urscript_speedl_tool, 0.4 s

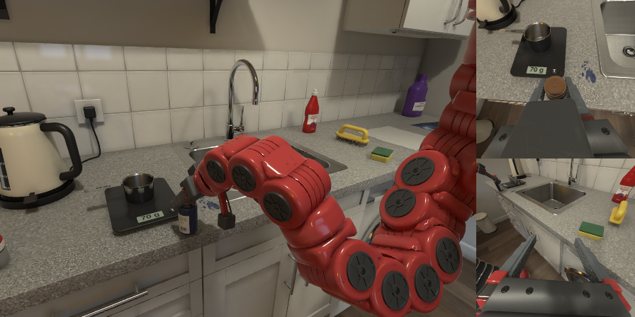R 727 264 816, -88 43 21, 28 11 95, 80. L -107 324 504, -46 69 56, 77 0 63, 39. Camera 403, 2 39 92, 100 -4 0

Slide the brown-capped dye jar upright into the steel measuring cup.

speedl(in_tool([0.000, 0.000, 0.000, 0.00, 0.00, 0.00]), a=5) # right
rq_move(0) # right
speedl(in_tool([0.153, -0.012, -0.079, 0.12, 0.00, -0.11]), a=5) # left
rq_move(164) # left
